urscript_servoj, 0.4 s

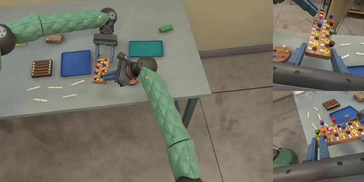R joints 75 8 -77 72 -52 70 -73, 771 291 156, -50 70 -50, 81 59 1, 7. L joints 98 39 -124 57 -25 110 -132, 845 391 128, -69 -51 -50, -59 80 0, 60. Torso joints 639. Camera 407 -262 1074, 37 37 -85, 68 -73 -2
servoj([1.3109, 0.1386, -1.3494, 1.2582, -0.9119, 1.2250, -1.2732]) # right
rq_move(240) # right
servoj([1.7071, 0.6844, -2.1625, 0.9985, -0.4286, 1.9277, -2.2958]) # left
rq_move(117) # left
set_torso([0.639])

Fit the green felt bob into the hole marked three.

servoj([1.3027, 0.1255, -1.3557, 1.2585, -0.9206, 1.2104, -1.2704]) # right
rq_move(236) # right
servoj([1.7062, 0.6840, -2.1621, 0.9966, -0.4267, 1.9304, -2.2955]) # left
rq_move(140) # left
